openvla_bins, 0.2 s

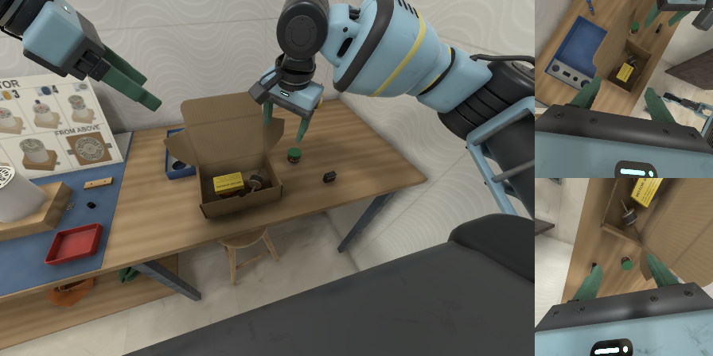R 39 -120 454, -6 49 87, -83 -50 22, 78. L -202 -145 312, 41 28 87, 57 67 -48, 77. Base. Camera 1326, 0 -65 -76

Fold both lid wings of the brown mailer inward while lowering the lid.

134 116 128 115 138 152 174 119 122 152 115 124 148 146 128 128 128
